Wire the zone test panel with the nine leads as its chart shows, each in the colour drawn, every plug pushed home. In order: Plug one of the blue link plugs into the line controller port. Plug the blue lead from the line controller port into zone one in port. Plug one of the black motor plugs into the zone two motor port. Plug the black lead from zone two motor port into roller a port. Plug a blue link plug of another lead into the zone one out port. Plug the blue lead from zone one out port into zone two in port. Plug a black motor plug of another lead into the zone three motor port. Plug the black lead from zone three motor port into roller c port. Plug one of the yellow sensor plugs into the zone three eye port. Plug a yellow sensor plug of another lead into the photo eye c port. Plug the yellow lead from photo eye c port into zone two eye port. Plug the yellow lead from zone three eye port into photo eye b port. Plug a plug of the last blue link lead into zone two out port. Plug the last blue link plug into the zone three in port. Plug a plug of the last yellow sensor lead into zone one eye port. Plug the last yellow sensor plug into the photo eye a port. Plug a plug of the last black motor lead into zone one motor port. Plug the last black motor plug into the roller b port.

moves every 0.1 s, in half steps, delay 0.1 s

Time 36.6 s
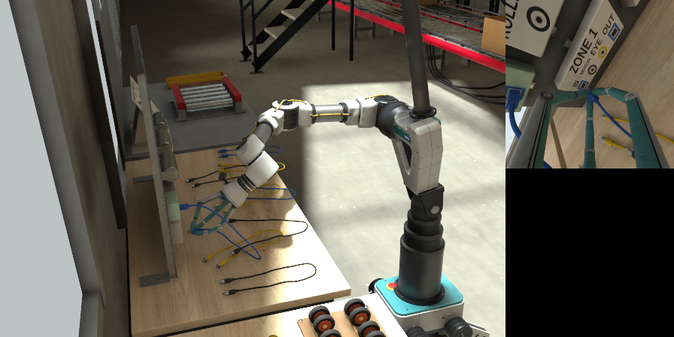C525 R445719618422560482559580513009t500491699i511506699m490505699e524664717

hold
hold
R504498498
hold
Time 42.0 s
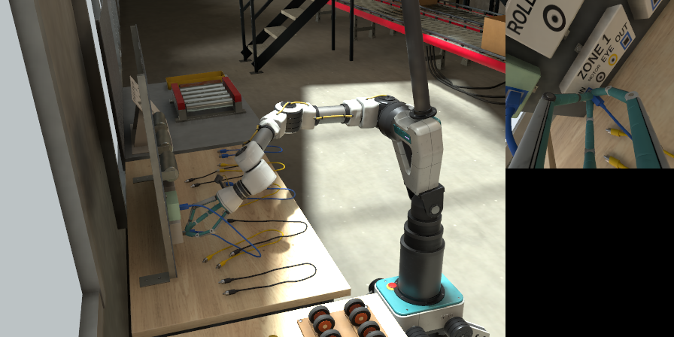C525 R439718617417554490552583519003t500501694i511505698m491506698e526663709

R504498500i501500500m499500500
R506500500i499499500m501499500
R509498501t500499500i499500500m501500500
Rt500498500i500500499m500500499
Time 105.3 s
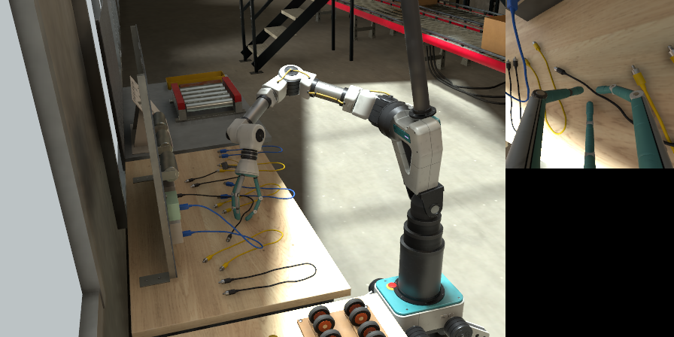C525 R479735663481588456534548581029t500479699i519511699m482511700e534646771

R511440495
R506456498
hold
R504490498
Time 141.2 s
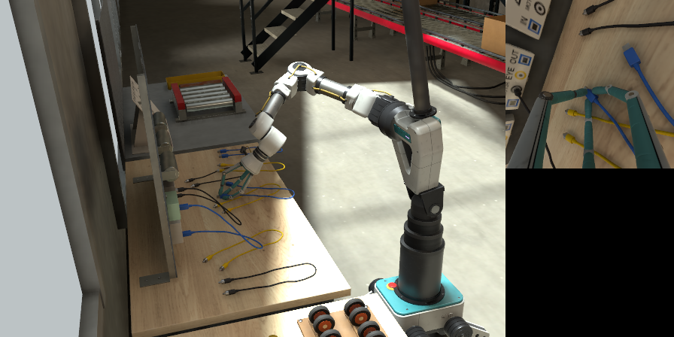C525 R461739711430572496572570505013t500488700i513505699m487504699e544650789

Rt500511495i484494494m516494494
Ri485495495
Rm515495495
Rt500509497
hold
R506492500
R506472500
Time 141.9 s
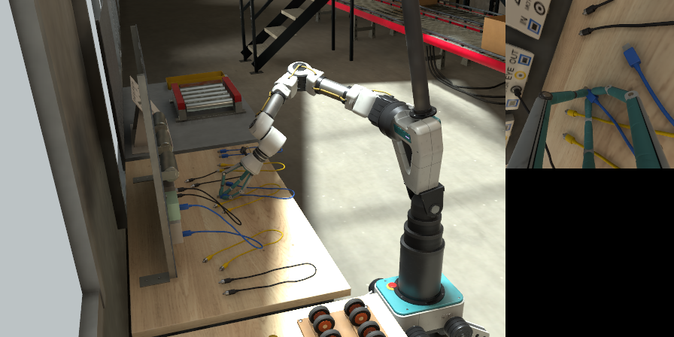C525 R461740711430572496572570505011t500490699i512504698m488503699e544650789

R513442499
R523410499t500506498i484495494m516495494e529470523
R537388500e537460526
R543376500e542456528
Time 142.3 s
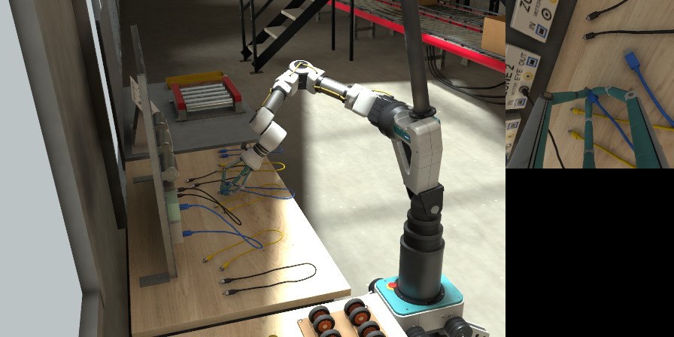C525 R463730712431572496572569505009t500492698i512505699m488504699e548646792

R546372492e537460522
R542372476e526456505
R533384450501498502500t500504499i484495494m517495494e508452482
R521406420500494506500e489450457
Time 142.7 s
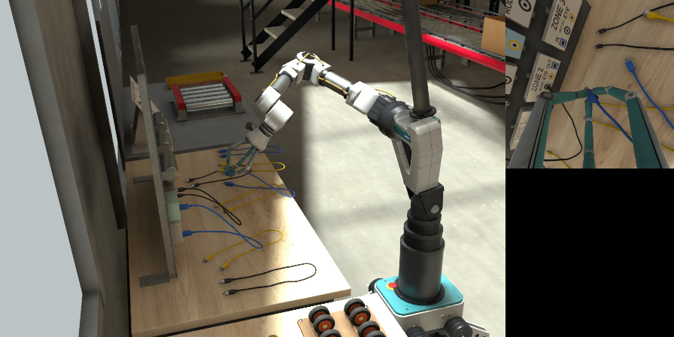C525 R470710710431572496572570505009t500492698i512505699m488504699e552638793

R508436393499490509500e470456432
R497460376498488512500i484496494m516496494e457466416
R489478366498488512500e451472406
R485486363498488512500e451478401
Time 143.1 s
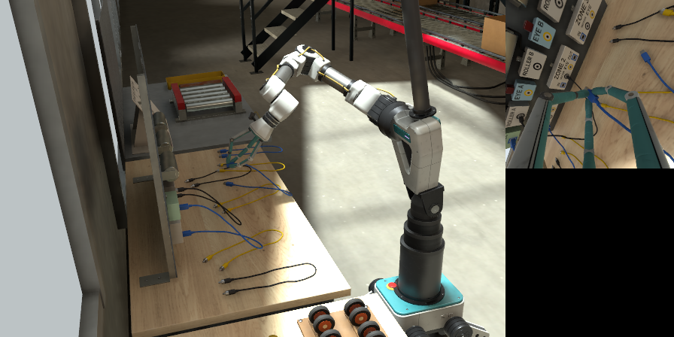C525 R471699693428568492568573508009t500492698i512505699m488505699e546630780

R481494365498488512500e451488397
R478498366496488512500e454498398
R466510374496488512500t500503499m517496494e455510400
R450528384497490510500i483496494e456520403
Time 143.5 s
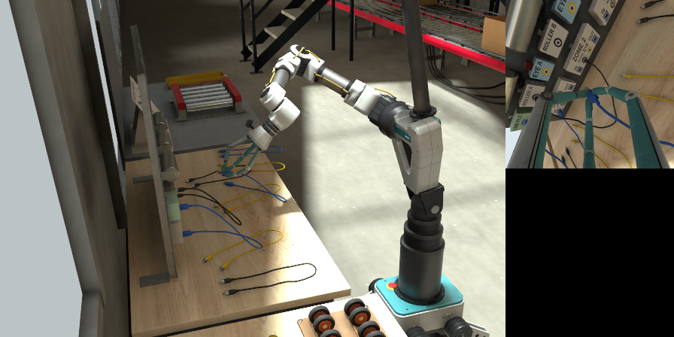C525 R467698670424564486563577511009t500492698i512505699m488505699e539628762

R432548407499492507500i483497494
R417566430m517496494
R409578453
R407584469e464566448
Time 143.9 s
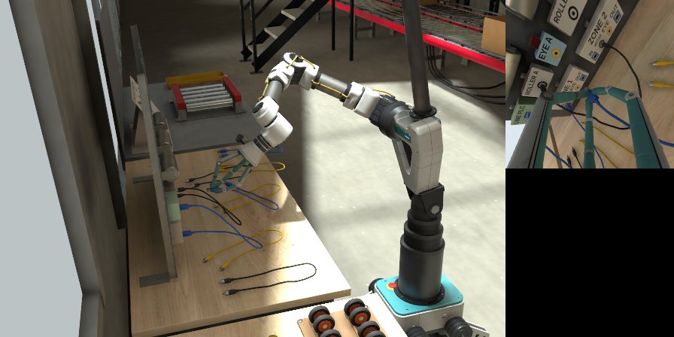C525 R455706655423561483560579513009t500492698i512505699m488505699e532635748

R411574478m517497494
R421554482t500507498i485493495m515493495
R442528485
R468510491
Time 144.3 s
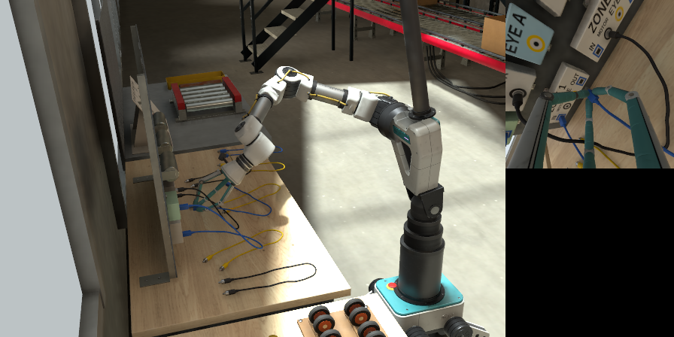C525 R441718651423561483560579513009t500493698i512505699m488505699e527644741

Rt500507497
R499498498
hold
hold
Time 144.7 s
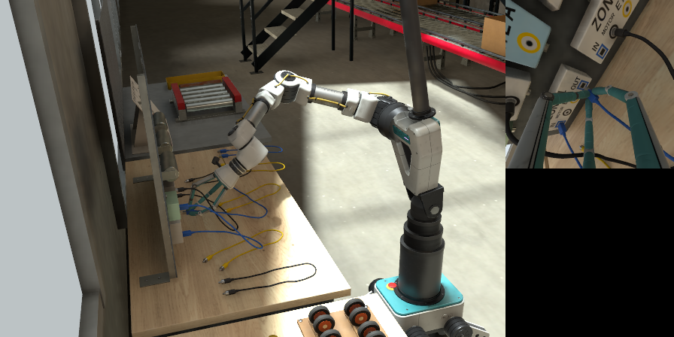C525 R438719650422561482559580513008t500494697i512505699m488505699e527645741

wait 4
R494498496503500501500
R486498493504502498500
R482500492
R482498494
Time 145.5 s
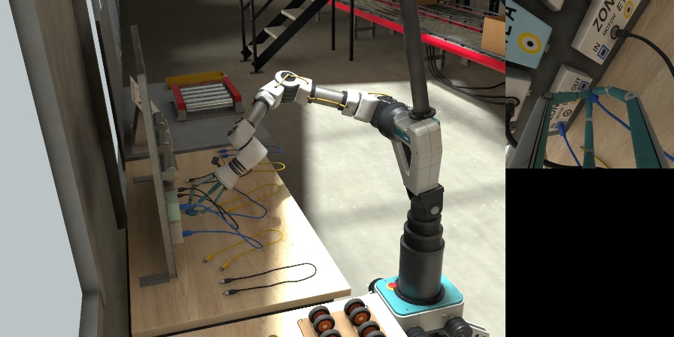C525 R436719650423561483559579514008t500494697i512505699m488505699e527645739

R485498495503500501500
R490498496
R490498496
R488496498500500500500
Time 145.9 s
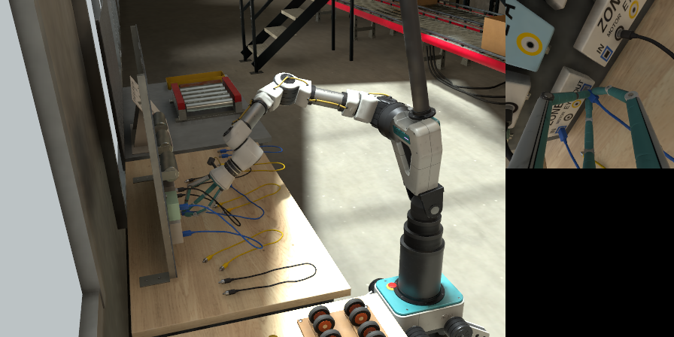C525 R433720649423561484560579515008t500495697i512505699m488505699e526646737

hold
R493496499
hold
hold
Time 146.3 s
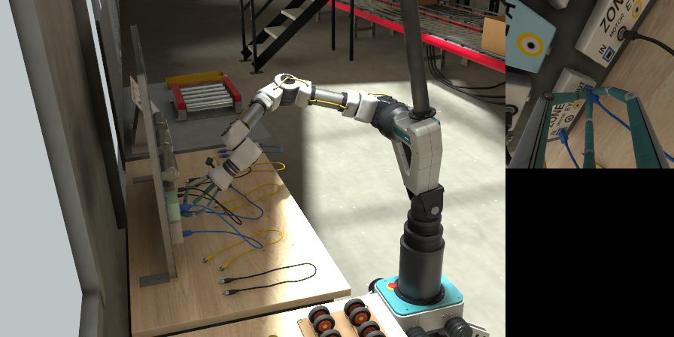C525 R432719649423562484560579515007t500496696i512505699m488505699e526647737

hold
hold
hold
Rt500509497i479489491m521489491
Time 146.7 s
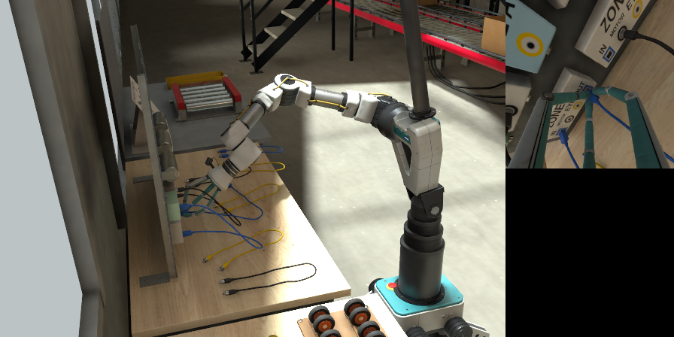C525 R432719649423562484560579515007t500496696i512505699m488505699e526647737

Rt500510496i478489490m523488490
R496496500i477489490
R494496500
R493496499t500509497i477488490
hold
R493498499
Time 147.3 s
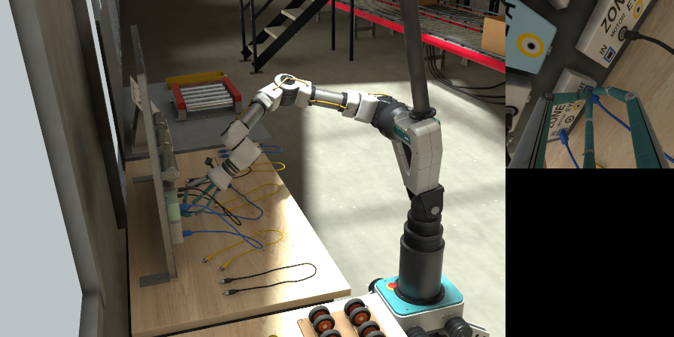C525 R432719649423562484560579515006t500497696i512506699m488506699e526647737

R494498500
hold
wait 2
R498498501t500504499i488494496m512494496
R502498499t500501500i500500501m500500501
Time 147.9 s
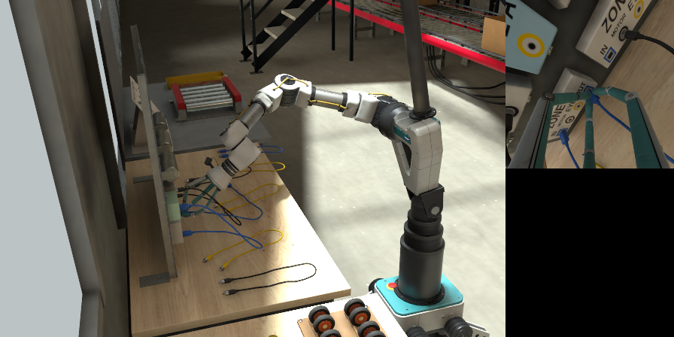C525 R432719649423562484560579515006t500497696i512506699m488506699e526647737

R504498500t500499500i501500500m499500500
R508498499t500500499i499500500m501500500
Rt500499500i499500499m500500499
R506496500t500499500i500501499m500501499
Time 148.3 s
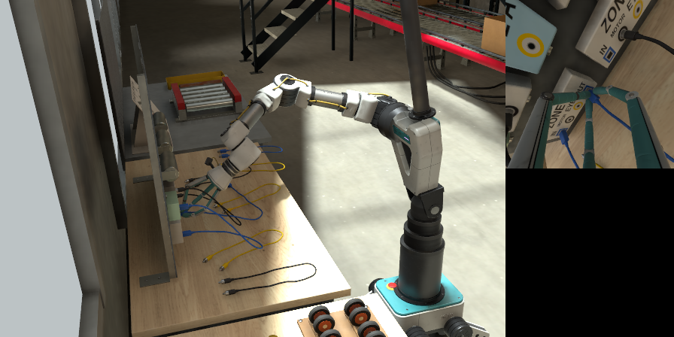C525 R432719649423561484560579515010t500496696i514507700m487506700e526647737

Rt500492501i504503499m496503499
Rt500488502i504504499m496504499
Rt500490502i503502500m498502500
R504498500499500503500t500495502i499500500
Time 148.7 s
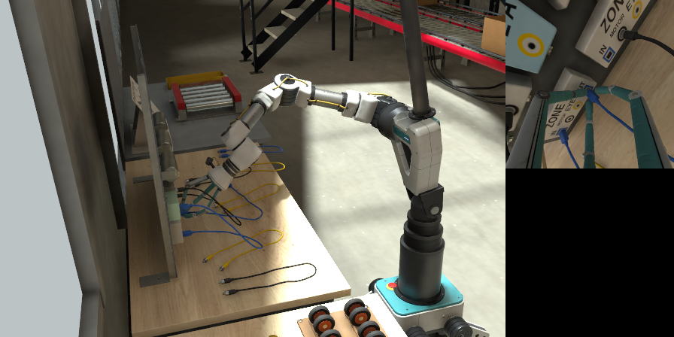C525 R432719649423561484560579515024t500484698i517510699m483509699e526647737

R512502502497500510500e502498504
R521508504495500519500t500499501e503494507
R531514507493500531500m501500500
R537518506490498539500
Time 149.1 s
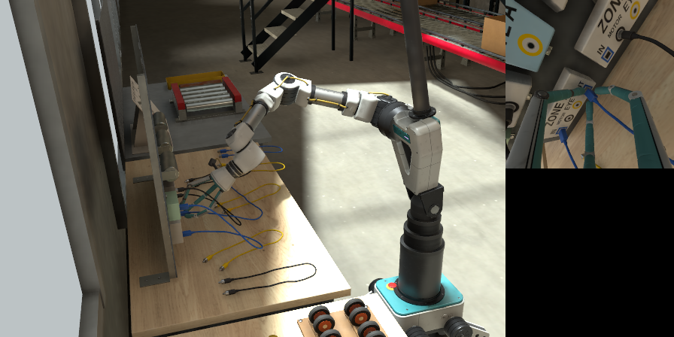C525 R434720650418554483552584513024t500482699i516509699m484509699e527645738

R536518505490498539500
R532512504490498534500
R522504502493500525500
hold
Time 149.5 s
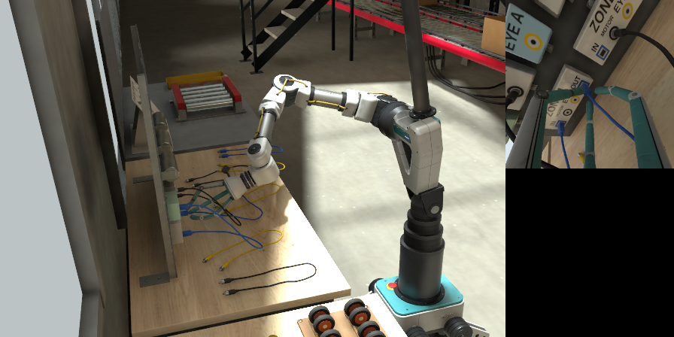C525 R439722651409536479535593508023t500482699i516509699m484509699e526649741

hold
hold
hold
hold
hold
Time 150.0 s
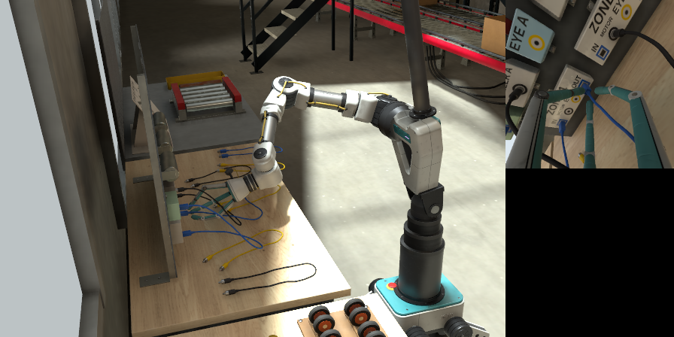C525 R439721651408534480533594507023t500482699i516509699m484509699e525650740

R504496498t500505500i497498500m504498500
R504494498
Rt500505500m504498500
Rt500505500i497498501m504498500
Rt500505500i497498501m503498500
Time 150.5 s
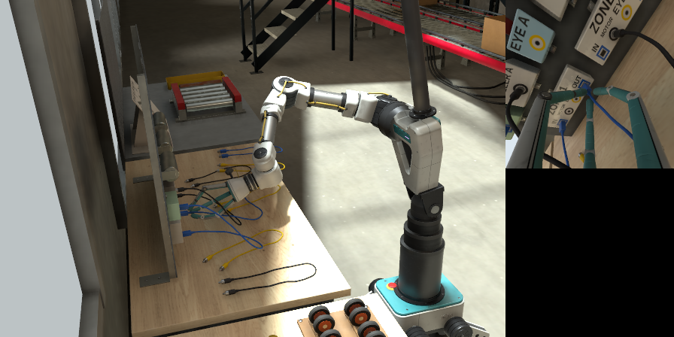C525 R439721651408534480533594507013t500489699i512507699m489507699e526650740

Rt500505500i496498500m504498500
R499496498t500505500i495497500m503498500
Rt500505500i495497500m503498500
R497496497t500499500i496498500m504497500
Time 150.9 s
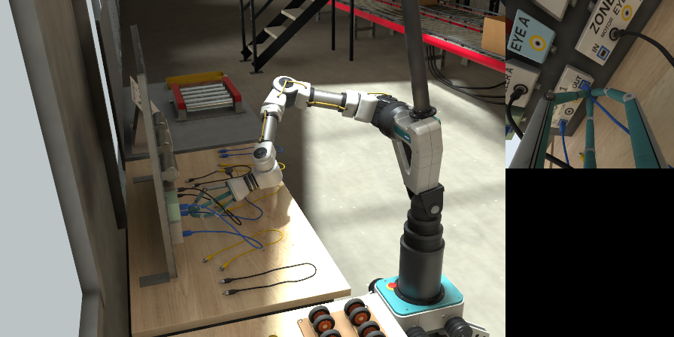C525 R439721651408534480533594507003t500494700i508505700m492505700e526650740

R495496498i495497500
R488496498t500503499i497498499m501498499
R484494498t500510497i490494495m509494496
R480494498t500511497i487493494m512493495e500500494
R477494496t500510496i486491493m513491494
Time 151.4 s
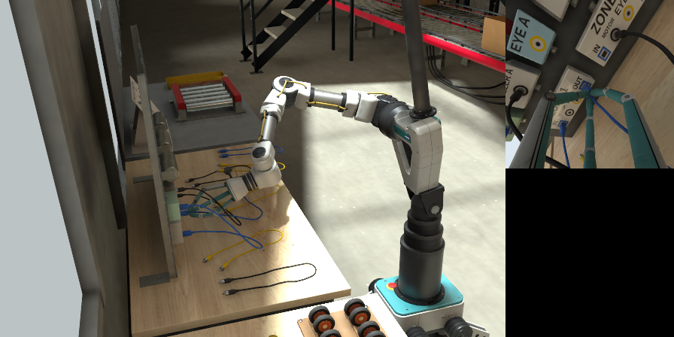C525 R438720651408534479533594508002t500496699i507505700m492506700e526650740

R472496496t500511496i485490493m514490493
R471496497t500511496i484489493m516489493
Rt500512496i482488492m517488493
R480498498t500512495i481487491m518487492
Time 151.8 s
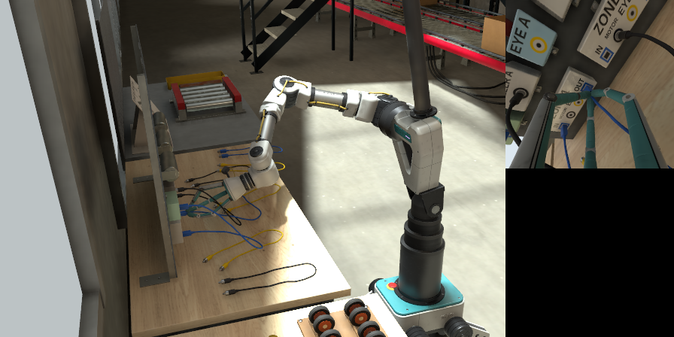C525 R436720650408534479533594508002t500497698i507506700m492507699e526650739

Rt500513495i480486491m520486491
Rt500514495i479486490m521485491
Rt500515494i477485489m522484490
hold
R487500499t500512495i480486491m519486491
R496498500t500501499i492493496m508492496
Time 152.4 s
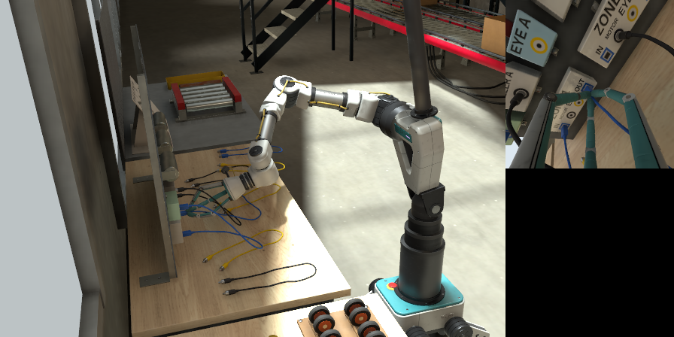C525 R436720650408534479533594508002t500497698i507506699m492507699e526650739

R504498500t500488501i505501499m496500499
R513496501t500484501i510504500m491503500
R525488503t500484502i511506501m490504501
R539478506t500493501i507504501e506482515
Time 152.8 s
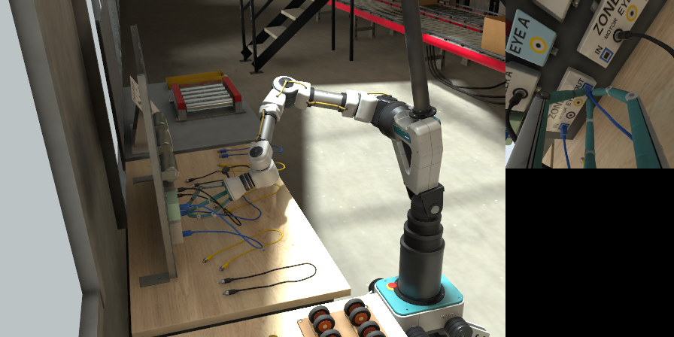C525 R437720650408534480533594508023t500481699i515509699m485509699e526649740

R549464508499504498500t500499501i502501501m498501501e509472511
R559450508498512496500t500501500m501500500e512458504
R575436508497522493500m501500500
R591418510496532491500
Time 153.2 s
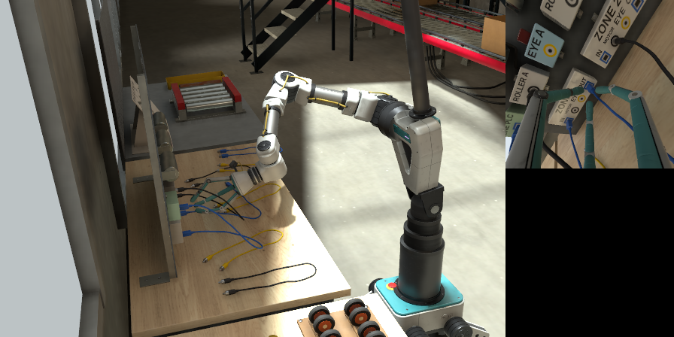C525 R446713653408535484535594505027t500480700i517510700m483510699e528643741

R601408510495540489500i499500499
R607402513495544489500e523438456
R605406518495546487500e525440460
R598414527495546487500e524446464
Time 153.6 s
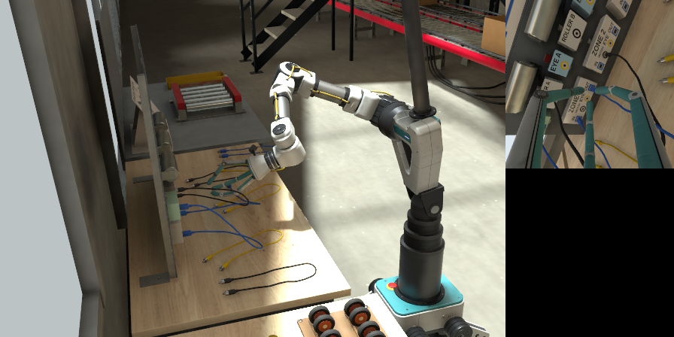C525 R462698656409541504540591493026t500480700i516510699m483510699e531633736

R582434542494548485500
R561460559494550485500
R538492577494550485500e502496499
R517520595495548487500e505492511
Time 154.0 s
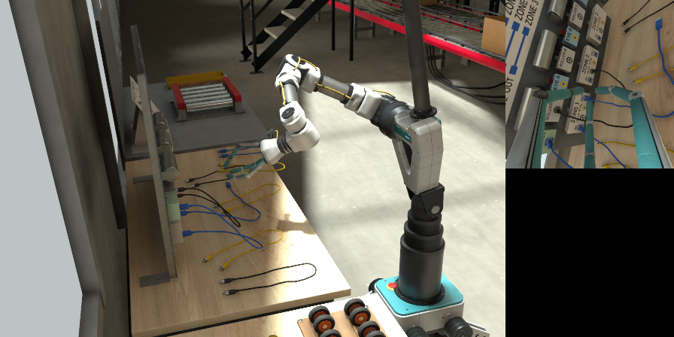C525 R474691667417549526544587478026t500480700i516510699m483510699e534628733

R502540610495548487500e502498525
R491554616495548487500e502498525
R486560618495548487500e496510532
R482560620493546488500e492520544
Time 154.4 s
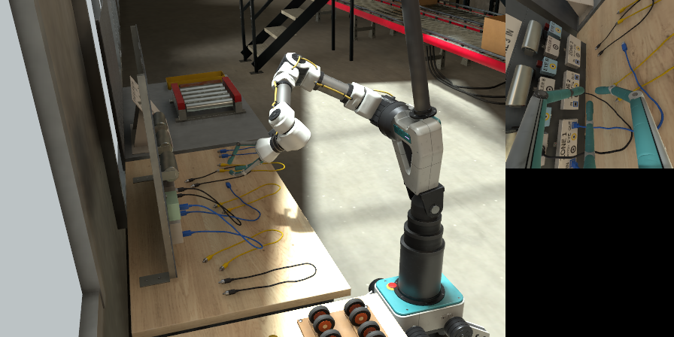C525 R474699687430556545542583464026t500480700i516510699m483510699e534627737

R485560621493546488500
R483562622492546486500
R483562617494546485500
R483560611494548485500
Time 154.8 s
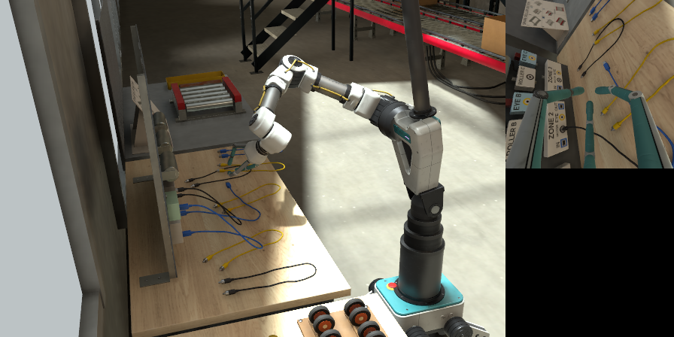C525 R472711708449563559537578450026t500480700i516510699m483510699e532634746

R486560597495542489500
R489560578497530493500
R495564556498518496500
R498568533
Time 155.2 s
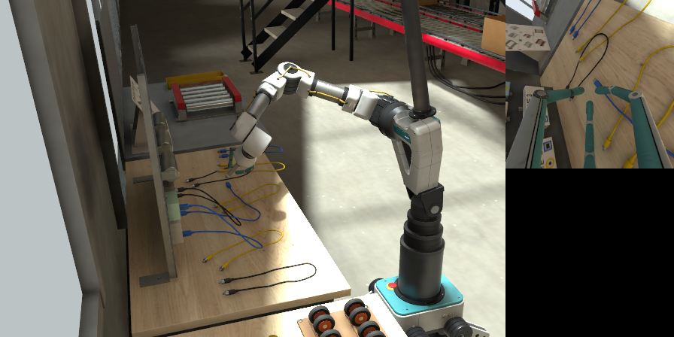C525 R471721723465566566531575441026t500480700i516510699m483510699e530641752

R501558513
R501536502500500500500
R502514499
hold
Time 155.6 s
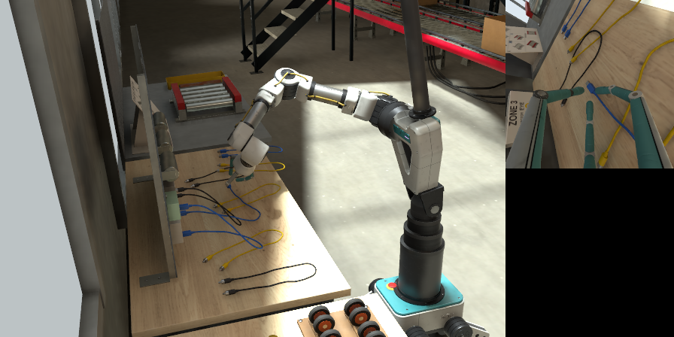C525 R470729725466567566530575441026t500480700i516510699m483510699e528646752

hold
hold
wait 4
R492504512500508500500
R482512525500516500500
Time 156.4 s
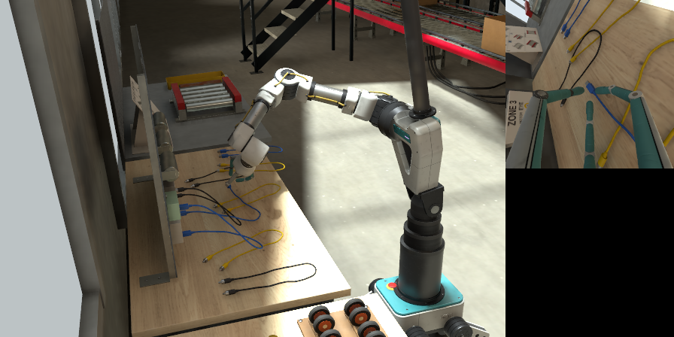C525 R470729725466567566530575440026t500480700i516510699m483510699e528646752

R472524537500524500500
R469528541500526500500e489532489
R475530534500522500500e491528489
R486528523
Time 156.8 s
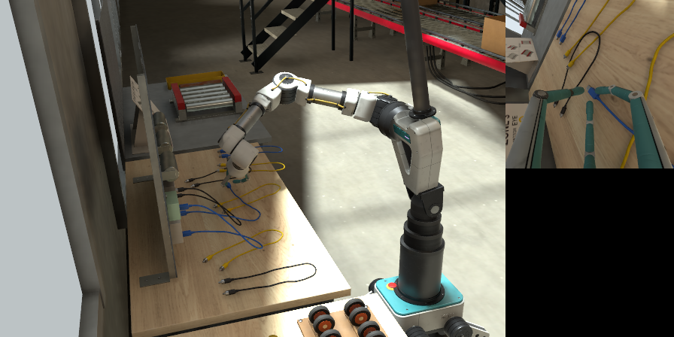C525 R466734732476567570522574437026t500480700i516510699m483510699e527650751

R495530513
R499528507t500503500i499499500m502499500
R501520502t500505500i497498500m504498500
R502512499t500505500m504498500
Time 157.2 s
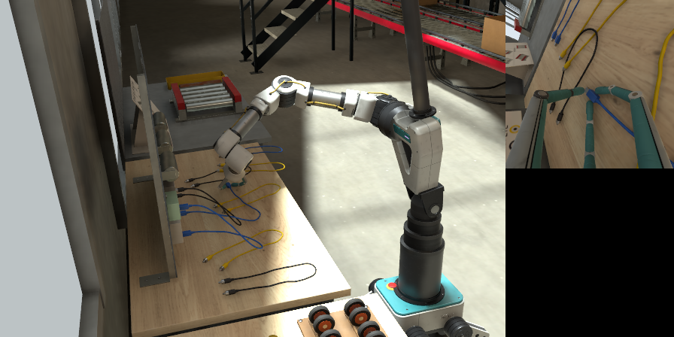C525 R465739734478567571520574436021t500483700i515507699m485507699e526653750

R503506497t500505500i496500501m504499501
Rt500505500i496500501m504500501
Rt500505500i500503501m500503501
Rt500501500i498503500m502502500
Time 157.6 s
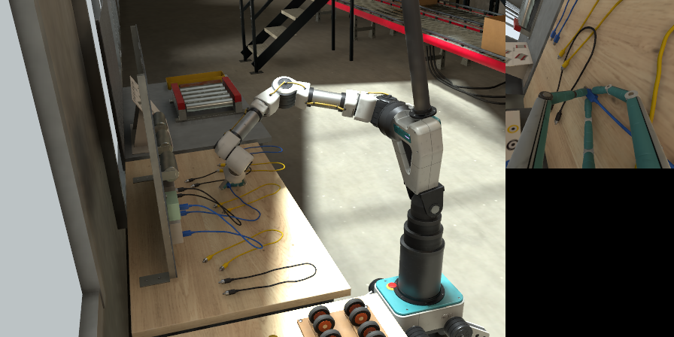C525 R465739733477567571520574436012t500489700i513504699m487504699e526653750

Rt500505498i493500498m508499498
Rt500509496i487497496m513496495
R502502499t500511495i484495494m516494494
hold
Rt500510497i485495495m515495495
hold
R503490497
R504472494
R510452483500492500500
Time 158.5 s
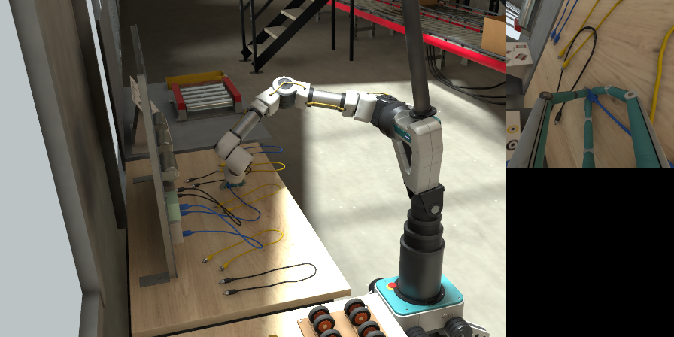C525 R465739733478567571520574436009t500493698i512504699m488504699e526653750

R518436465501478502500t500506498i484494495m516494494
R526430448501464502500
R530428436501456502500
R530428431501454502500
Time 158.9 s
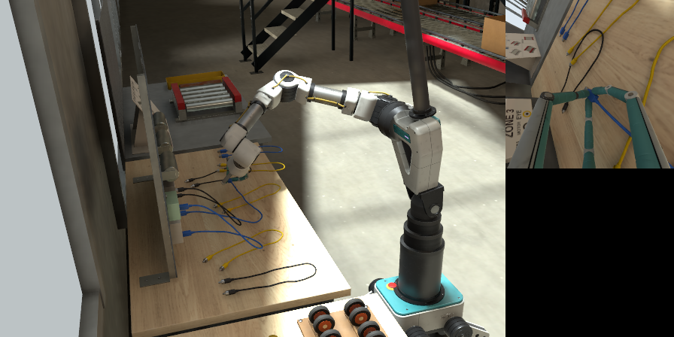C525 R467728726466566566530575440009t500493698i512504699m488504699e529645752

R532430431503452503500
R532430431503452503500
R531430429503452503500i483494493m517494493e522450506
R525432429501452502500e523452510
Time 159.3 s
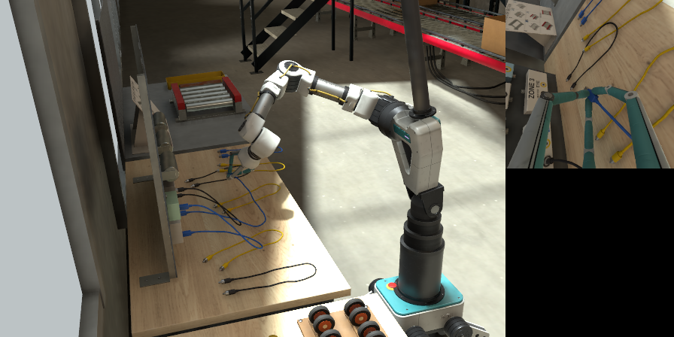C525 R471717714448565555543576452009t500493698i512504699m489504699e532636753

R517438430501452502500
R507448432501452502500t500505498i484495494m516495494
R497458434502452504500
R485466437502452504500
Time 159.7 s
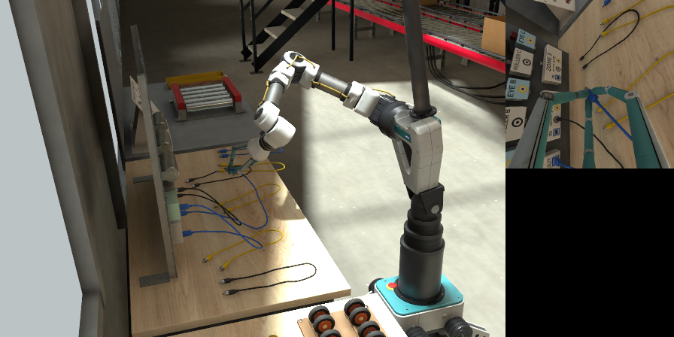C525 R471708702434564539554577466009t500493698i512504699m488504699e536630755

R475474439502452504500
R464482439502452504500
R454490441501452502500m517496494
R449498443501450502500e499518524
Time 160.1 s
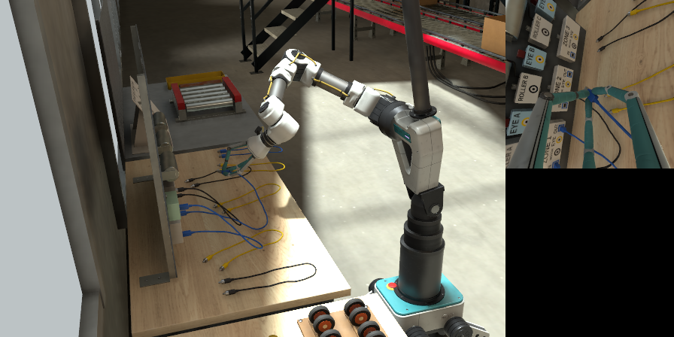C525 R465705690425562520560578482009t500493698i512504699m489504699e537630758

R444502447502450504500e499522529
R442508453502452504500t500504499i483496494e498526531
R441512457502454504500e495532530
R438522460501460502500e490534519
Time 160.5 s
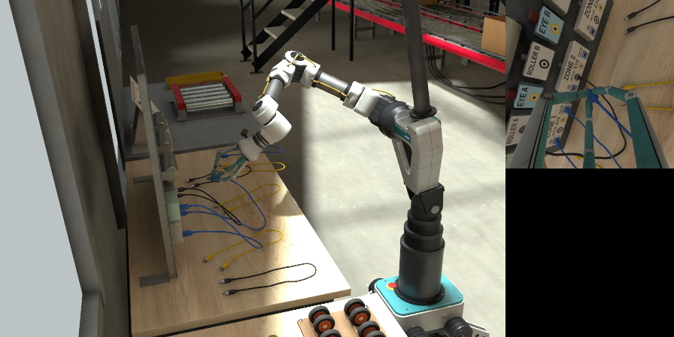C525 R455706681421561499561579500009t500493698i512505699m489504699e536633762

R433532463501468502500
R428546467499476503500m517496494
R426556472499480503500
R427554480499482503500
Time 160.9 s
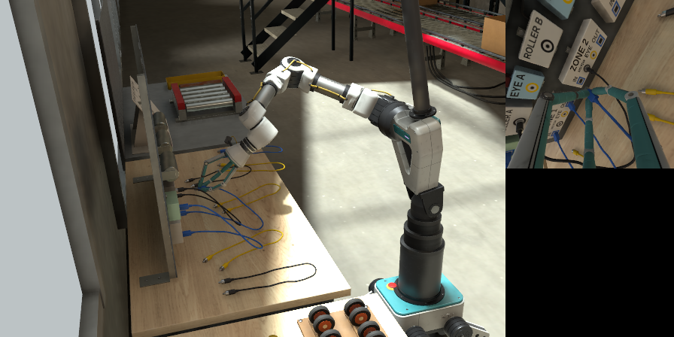C525 R443713674422561487560579510009t500493698i512505699m489505699e533640762

R434540486501486502500e481540484
R448522489e486524482
R471508492m518496494
Ri482496494
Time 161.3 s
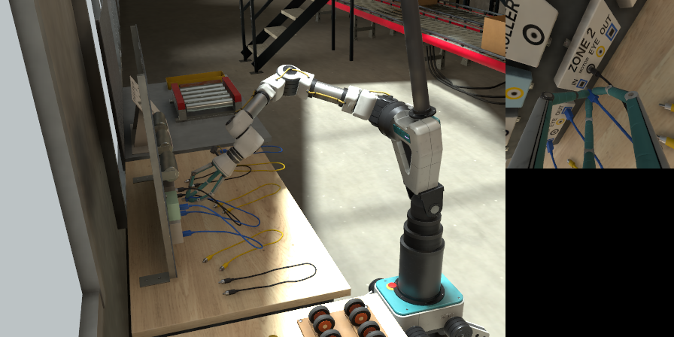C525 R433719672422561482559580513009t500493698i512505699m489505699e530644759

hold
R502498499m518496493
Rt500503499
Ri482495493
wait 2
